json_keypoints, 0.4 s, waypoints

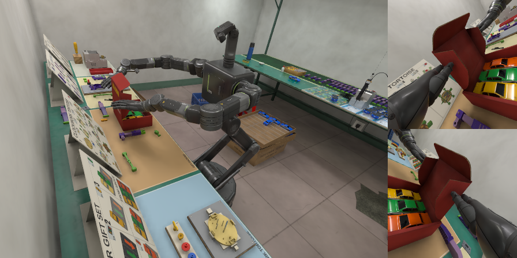R 567 -429 127, 29 33 -90, 66 61 44, 31, tips 59 102 75, 26 143 97, 4 153 102, -17 145 98, -40 122 85. L 571 -108 124, 28 -33 -90, -64 64 -43, 31, tips 58 -103 74, 26 -143 96, 4 -153 102, -18 -145 98, -40 -123 85. Base. Camera 847 877 720, -50 -68 -54, -84 52 12
{"right": {"points": [531.6, -468.5, 234.2, 550.0, -444.1, 115.4, 583.7, -413.1, 138.0], "thumb": [59.0, 102.2, 74.9], "index": [26.4, 143.0, 97.2], "middle": [4.3, 153.5, 101.7], "ring": [-17.3, 144.7, 97.6], "little": [-39.9, 122.5, 85.4]}, "left": {"points": [537.6, -68.1, 232.2, 555.2, -91.8, 113.2, 587.4, -124.0, 135.1], "thumb": [58.3, -102.8, 74.0], "index": [26.0, -143.5, 96.5], "middle": [4.4, -153.3, 101.7], "ring": [-17.7, -144.6, 97.5], "little": [-40.2, -122.8, 84.9]}, "base": [0.0, 0.0, 0.000]}

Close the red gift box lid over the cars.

{"right": {"points": [506.2, -470.1, 210.8, 536.1, -442.2, 95.1, 560.4, -405.6, 121.6], "thumb": [59.4, 102.4, 74.0], "index": [26.6, 142.6, 97.0], "ring": [-17.9, 144.2, 97.5], "little": [-39.7, 122.3, 85.0]}, "left": {"points": [511.0, -64.7, 209.8, 540.9, -93.4, 94.5, 563.2, -129.9, 120.1], "thumb": [55.6, -104.0, 74.2], "index": [26.9, -142.9, 97.3], "middle": [4.4, -153.0, 102.4], "ring": [-18.1, -144.2, 97.6], "little": [-39.4, -123.1, 84.8]}}
